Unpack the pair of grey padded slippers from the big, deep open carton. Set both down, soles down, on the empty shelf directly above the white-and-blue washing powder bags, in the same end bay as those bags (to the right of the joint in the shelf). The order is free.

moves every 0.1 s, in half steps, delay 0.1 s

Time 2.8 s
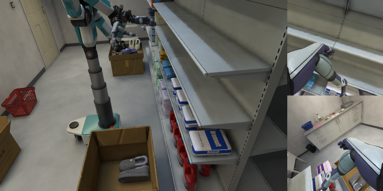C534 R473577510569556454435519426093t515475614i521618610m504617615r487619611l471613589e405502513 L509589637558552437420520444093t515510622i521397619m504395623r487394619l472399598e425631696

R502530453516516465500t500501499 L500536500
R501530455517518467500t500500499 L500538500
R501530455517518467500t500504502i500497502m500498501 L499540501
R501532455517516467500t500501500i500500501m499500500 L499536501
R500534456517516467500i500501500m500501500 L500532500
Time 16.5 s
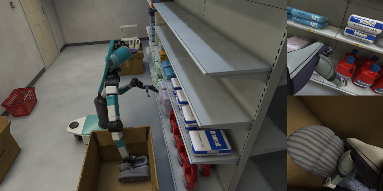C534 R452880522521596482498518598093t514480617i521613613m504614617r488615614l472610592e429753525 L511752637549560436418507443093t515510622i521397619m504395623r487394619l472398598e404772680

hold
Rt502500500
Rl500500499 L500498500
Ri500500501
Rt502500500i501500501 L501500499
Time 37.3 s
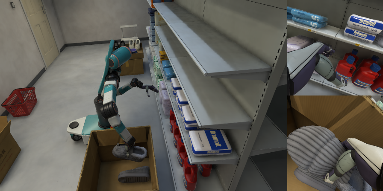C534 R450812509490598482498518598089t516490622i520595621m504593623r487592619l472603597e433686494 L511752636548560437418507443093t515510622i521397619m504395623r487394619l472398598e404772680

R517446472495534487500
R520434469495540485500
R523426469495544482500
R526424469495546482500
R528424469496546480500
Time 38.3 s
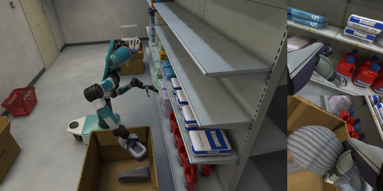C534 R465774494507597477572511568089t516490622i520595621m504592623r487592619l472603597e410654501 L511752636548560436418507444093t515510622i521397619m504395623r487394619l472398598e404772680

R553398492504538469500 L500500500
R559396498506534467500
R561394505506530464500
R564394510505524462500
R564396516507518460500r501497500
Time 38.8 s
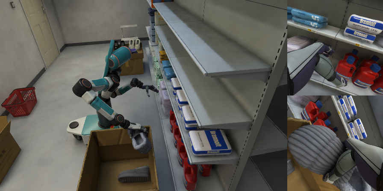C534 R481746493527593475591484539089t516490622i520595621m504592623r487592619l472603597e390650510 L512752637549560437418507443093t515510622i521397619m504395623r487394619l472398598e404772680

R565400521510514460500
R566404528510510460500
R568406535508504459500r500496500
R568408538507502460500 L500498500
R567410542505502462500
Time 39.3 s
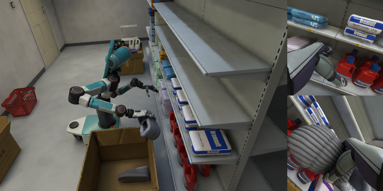C534 R499722498554581477584451526089t517490622i520595621m504592623r487591619l472603597e377668511 L511752637549560437418507443093t515510622i521397619m504395623r487394619l472398598e404772680

R567408548506502464500
R566408552506502470500r501496501
R563408555505504474500
R559408563505504477500
R555408567505504483500r500498500
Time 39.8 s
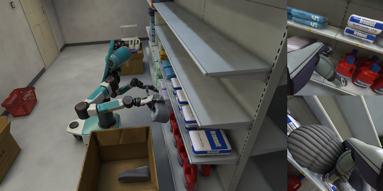C534 R520694513578560480563425519089t517490622i520595621m504592623r487591620l472603597e388694502 L511752637548560437418507443093t515510622i521397619m504395623r487394619l472398598e404772680

R551410574502504491500
R547412579503504497500
R540414586503506506500
R536416590502508513500
R528422596499508521500
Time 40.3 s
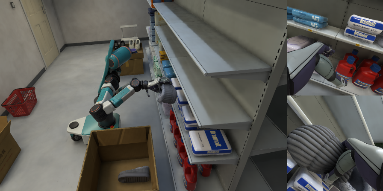C534 R534670534580556479559421514089t517490622i520595621m504592623r487591619l472603597e418690494 L511752637549560437418507443093t515510622i521397619m504395623r487394619l472398598e404772680

R524426601500508530500
R526430605499508534500e668406557
R534434608497508536500e655394580
R545436604496508537500e637396599
R562446598497506536500e616410610
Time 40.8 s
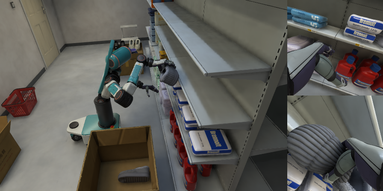C534 R542651561560576474580440508089t517490622i520595621m504592623r487591619l472603597e462667505 L512752636549560437418507443093t515510622i521397619m504395623r487394619l472398598e404772680

R586464584498504531500e594432608 L499500501
R597480562498504526500e572450599
R592506539498502526500
R576528518498500526500
R551538506498500523500
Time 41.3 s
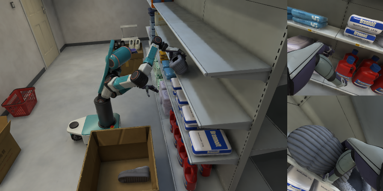C534 R563644581532590471595468505089t517490622i520595621m504592623r487591619l472603597e487650532 L512752637549560437418507443093t515510622i521397619m504395623r487394619l472398598e404772680

R527538500498500520500 L499498499
R517530499498500517500 L500498500
R513522501498500511500 L501500501
R507510504499500504500 L500498503
hold
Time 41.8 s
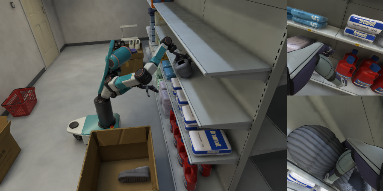C534 R571653581515594469599486505089t517490622i520595621m504592623r487591619l472603597e492651540 L511752636549560437418507443093t515510622i521397619m504395623r487394619l472398598e404772680

hold
hold
hold
R498500496
hold
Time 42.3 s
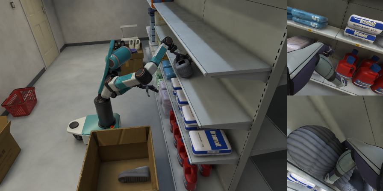C534 R571654582514594469599487505089t515490622i520595621m504592623r487592619l472603597e493651541 L512752637549560437418507443093t515510622i521397619m504395623r487394619l472398598e404772680

hold
hold
hold
hold
R499498501 L500500500
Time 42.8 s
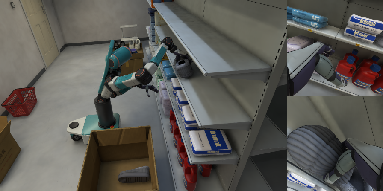C534 R571654582514594469599487505089t515490622i521595621m504592623r487592619l472603597e493652540 L511752637549560437418507443093t515510622i521397619m504395623r487394619l472398598e404772680

R500500500 L501500499
R499498499
hold
hold
R500500500
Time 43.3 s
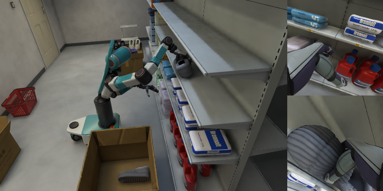C534 R571653581514594469599487505089t515490622i521595621m504592623r487592619l472603597e493652540 L511752637548560437418507443093t515510622i521397619m504395623r487394619l472398598e404772680

hold
hold
R500500503
hold
hold
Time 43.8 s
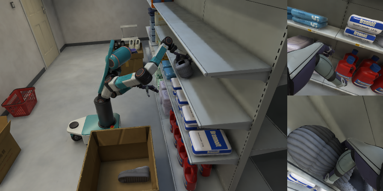C534 R571654582514594469599487505089t515490622i521595621m504592623r487592619l472603597e493652540 L511752637549560437418507443093t515510622i521397619m504395623r487394619l472398598e404772680

hold
hold
R500500500 L500500500
R500500500
hold
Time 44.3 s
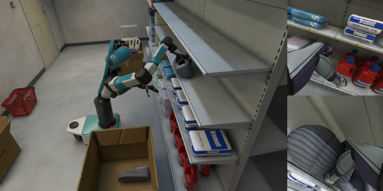C534 R571654581514594469599487505089t515490622i521595621m504592623r487592619l472603597e493652540 L511752636549560437418507443093t515510622i521397619m504395623r487394619l472398598e404772680

hold
L500498500
hold
hold
hold
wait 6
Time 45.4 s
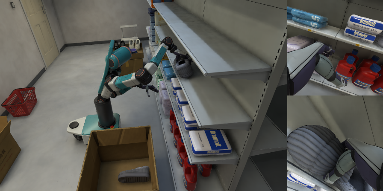C534 R571654581514594469599487505089t515490622i521595621m504592623r487592619l472603597e493652540 L512752637549560437418507443093t515510622i521397619m504395623r487394619l472398598e404772680

hold
hold
R500500500 L500500500
R499500499 L499500499
hold
hold
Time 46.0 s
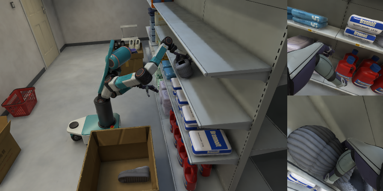C534 R571654582514594469599487505089t515490622i520595621m504592623r487592619l472603597e493652540 L511752637549560437418507443093t515510622i521397619m504395623r487394619l472398598e404772680

R500498500 L500498500
hold
hold
R499500501
hold
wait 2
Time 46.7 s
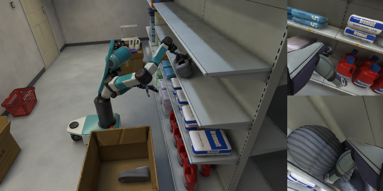C534 R571654582514594469599487505089t516490622i520595621m504592623r487592619l472603597e493652540 L511752637549560437418507443093t515510622i521397619m504395623r487394619l472398598e404772680

hold
hold
hold
hold
R500500500
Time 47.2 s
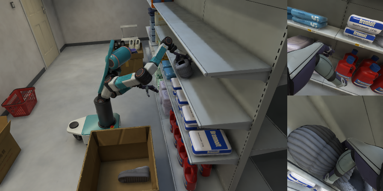C534 R571653581514594469599486505089t516490622i520595621m504592623r487592619l472603597e493652540 L511752636548560436418507444093t515510622i521397619m504395623r487394619l472398598e404772680

R501500501
hold
R500500503
hold
hold
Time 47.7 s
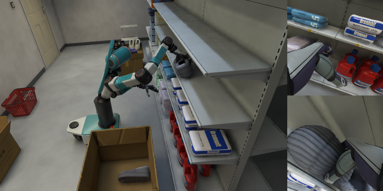C534 R571654582514594469599487505089t516490622i520595621m504592623r487592619l472603597e493652540 L511752637549560437418507443093t515510622i521397619m504395623r487394619l472398598e404772680

hold
R497498497
hold
hold
R500500500
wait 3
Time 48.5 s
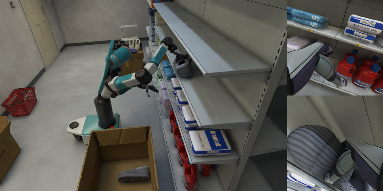C534 R571654581514594469599486505089t516490622i520595621m504592623r487592619l472603597e493652540 L511752637549560437418507443093t515510622i521397619m504395623r487394619l472398598e404772680

hold
hold
L500500500
R500500500 L501500499
hold
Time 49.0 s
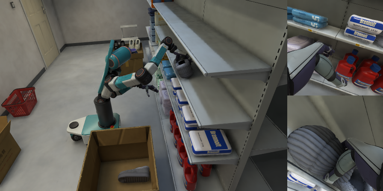C534 R571654582514594469599487505089t516490622i520595621m504592623r487592619l472603597e493652540 L511752637549560437418506443093t515510622i521397619m504395623r487394619l472398598e404772680

hold
R499498499
hold
hold
R500500503
hold
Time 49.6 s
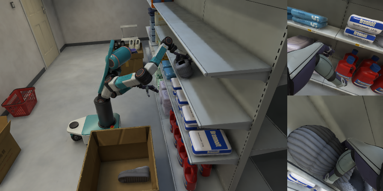C534 R571654581514594469599487505089t516490622i520595621m504592623r487592619l472603597e493652540 L512752637548560437418507443093t515510622i521397619m504395623r487394619l472398598e404772680

hold
hold
hold
hold
hold
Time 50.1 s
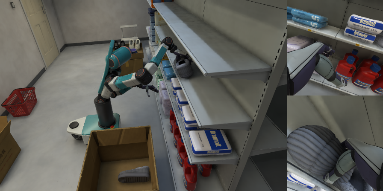C534 R572654582514594469599487505089t516490622i520595621m504592623r487592619l472603597e493652540 L512752637548560437418506443093t515510622i521397619m504395623r487394619l472398598e404772680

hold
R500500500
R500500500
R499498501
hold
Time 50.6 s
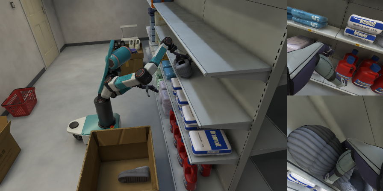C534 R571654581514594469599486505089t516490622i520595621m504592623r487592619l472603597e493652540 L511752637549560437418507443093t515510622i521397619m504395623r487394619l472398598e404772680

hold
R500500500
hold
R499500499
hold
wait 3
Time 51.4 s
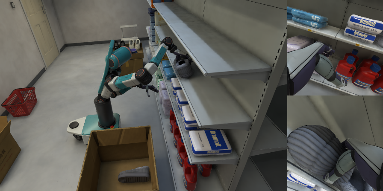C534 R571654581514594469599487505089t516490622i520595621m504592623r487592619l472603597e493652540 L511752637549560437418507443093t515510622i521397619m504395623r487394619l472398598e404772680

hold
Rt499515503i500496501m500501499r500503500l500502499
Rt498501500i501510496m500514496r500515497l500506495
R500500500500500500500t499490495i501516492m500519494r501517496l500508494
R500500497t499489494i500510494m500518494r501518494l500507494
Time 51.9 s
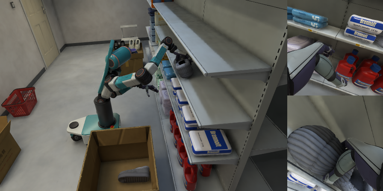C534 R571654582514594469599487505093t515488621i521602620m504599622r487598619l472606595e493652540 L511752637549560437418507443093t515510622i521397619m504395623r487394619l472398598e404772680

Rt498490494i500509493m500514494r500514494
R499498499t499494495i500507495m500507497r500508496
Rt500496496i500505496m500501499
Rt502498499r500501500
R499498501t505499500i500498501
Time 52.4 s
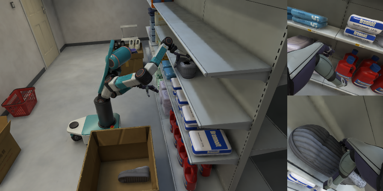C534 R571654581514594470599487505093t510477615i521619609m504619615r488618611l472613590e493652540 L512752637548560437418507443093t515510622i521397619m504395623r487394619l472398598e404772680

Rt504498500i500497503
Rt501499500
hold
hold
Ri500498501
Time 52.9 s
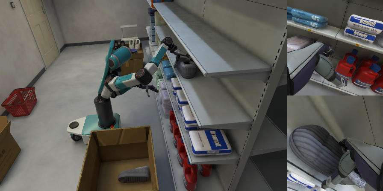C534 R571654581514594469599487505093t515477616i521617611m504618615r488619612l472613590e493652540 L511752637549560437418507443093t515510622i521397619m504395623r487394619l472398598e404772680

hold
hold
hold
R499500501
R499498501
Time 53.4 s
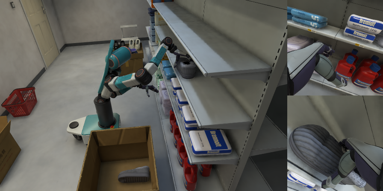C534 R571654581515594469599486505093t515477616i521617611m504618615r488618612l472613590e493652540 L511752636548560436418507444093t515510622i521397619m504395623r487394619l472398598e404772680

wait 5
Ri500498500
hold
hold
Ri500499501
R499498499
Ri500500501
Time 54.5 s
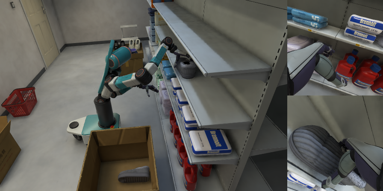C534 R571654582515594470599487506093t515477616i521615611m504618615r488618612l472613590e493652540 L512752637549560437418507443093t515510622i521397619m504395623r487394619l472398598e404772680

hold
hold
L500498500
hold
R499500499 L500500497
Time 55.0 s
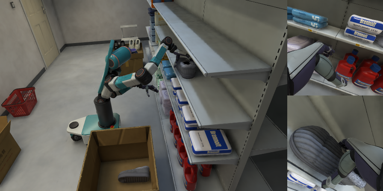C534 R571653582515594470599486506093t515477616i521616611m504618615r488618612l472613590e493652540 L511752637549560437418507443093t515510622i521397619m504395623r487394619l472398598e404772680

hold
hold
hold
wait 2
L499498501
hold
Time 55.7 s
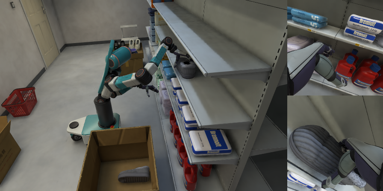C534 R571654581515594469599486505093t515477616i521616611m504618615r488618612l472613590e493652540 L511752636548560436418507443093t515510622i521397619m504395623r487394619l472398598e404772679

hold
hold
Ri500498500
hold
R499498499 L499498501
hold
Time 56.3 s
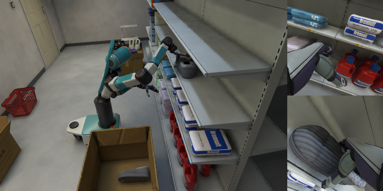C534 R571654581514594469599487505093t515477616i521616611m504618615r488618612l472613590e493652540 L511752636548560436418506443093t515510622i521397619m504395623r487394619l472398598e404772679

Rt500499500i500500499m500501500r500501499l500501499 L500500500
R499494501500500494500t500495498i500505497m500504497r500504497l499504496 L500500500
R494484500501500487500t500494494i499508494m500506495r500506495l499505495
R491474498502500480500t500495495i500506496l499504496e485492481 L500498500
R490470499502500474500
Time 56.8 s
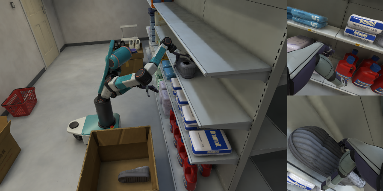C534 R571653581517594469599484505093t515474615i521618609m504620613r488621610l471615587e492652539 L511752637549560437418506443093t515510622i521397619m504395623r487394619l472398598e404772679

R479466497502502469500
R462464495503500464500
R428470493502500472500
R392486493501500487500
R378498482500500497500e451502447
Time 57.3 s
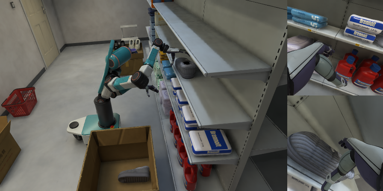C534 R563644580544585471589456505093t515471610i521622606m504624610r488625607l470618584e485653529 L512752637548560437418506443093t515510622i521397619m504395623r487394619l472398598e404772679

R381506464499500499500e441506440
R405520435494498495500e429528427
R442538403491494489500
R471554384489492482500
R489562382486492477500
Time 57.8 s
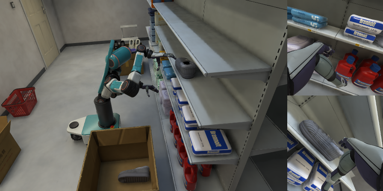C534 R536647566551580469585449509093t515471610i521622606m504624610r488625607l470618584e467660510 L512752637548560436418506443093t515510622i521397619m504395623r487394619l472398598e404772679

R495566384482490478500
R495576390479488481500 L500500500
R486582394475486488500 L500498500
R476590405473486497500e357562490 L500498500
R467596415472486504500e369550507
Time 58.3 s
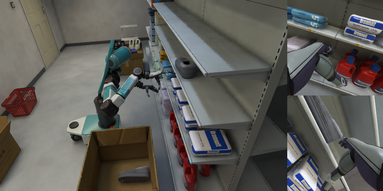C534 R535664538567564464573437525093t515471610i521622606m504624610r488625607l470618584e430685494 L511752637548560437418506443093t515510622i521397619m504395623r487394619l472398598e404772680

R461600424469484510500e380534518
R455602431467484516500e389518523
R451604438465484520500
R450606445463484523500 L499500501
R447608448463486526500
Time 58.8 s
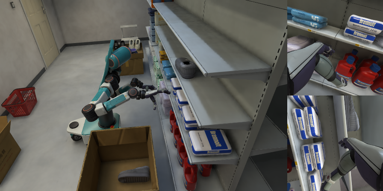C534 R523695514568557454572458555093t515471610i521622606m504624610r488625607l470618584e397693499 L511752637549560436418507443093t515510622i521397619m504395623r487394619l472398598e404772680

R444606451464486527500e447438525
R443606456467484527500e464426521
R443610459471482528500e488412516
R439610460474482528500
R443606467481482526500
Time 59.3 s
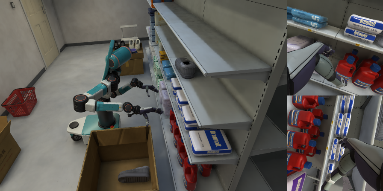C534 R507725501562557446568497574093t515471610i521622606m504624610r488625607l470618584e385675505 L511752637549560437418507443093t515510622i521397619m504395623r487394619l472398598e404772680

R446600473487482526500
R448598477493480526500e585428491
R444604481498478528500e597452486
R438612484503478530500e605478480
R439616490508476529500e605504477 L500500500
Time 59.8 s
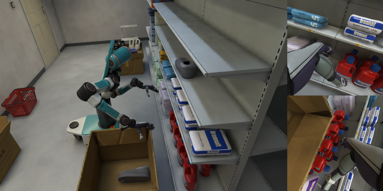C534 R494750494558564449553519583093t515471610i521622606m504624610r488625607l470618584e402654504 L511752637549560437418507443093t515510622i521397619m504395623r487394619l472398598e404772679

R440616494511476529500e597530475
R443616500508478527500e578554474
R442616501501478523500
R443618502497478519500
R442618504492478514500 L500498500
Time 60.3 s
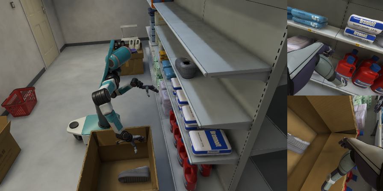C534 R475786493548581467524524594093t515471610i521622606m504624610r488625607l470618584e425664497 L511752637549560437418506443093t515510622i521397619m504395623r487394619l472398598e404772679

R441618505489480512500
R444614505488480508500
R448606504486482503500
R454594506486484503500
R461580507486486503500
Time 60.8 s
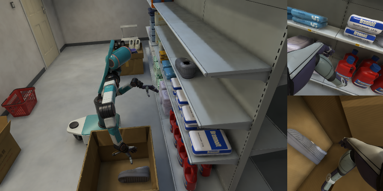C534 R460819494547582468503534594093t515471610i521622606m504624610r488625607l470618584e430690494 L512752637548560437418507443093t515510622i521397619m504395623r487394619l472398598e404772679

R468566506487488502500
R476548502492492500500
R482534502494494500500
hold
hold
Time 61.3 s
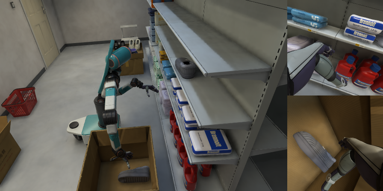C534 R452835495549580465493543590093t515471610i521622606m504624610r488625607l470618584e432705496 L511752637549560437418507443093t515510622i521397619m504395623r487394619l472398598e404772679

R501498499
hold
R501506501497500500500
R500522503494502500500
R500542503490504502500
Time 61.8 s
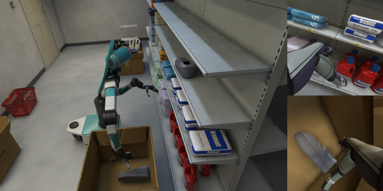C534 R452836495549580465493544590093t515471610i521622606m504624610r488625607l470618584e432706496 L511752637549560437418507443093t515510622i521397619m504395623r487394619l472398598e404772679

R500558503485506502500
R500568503483508504500
R500580500482508505500
R505584494482508505500e503584538
R511576488486506503500
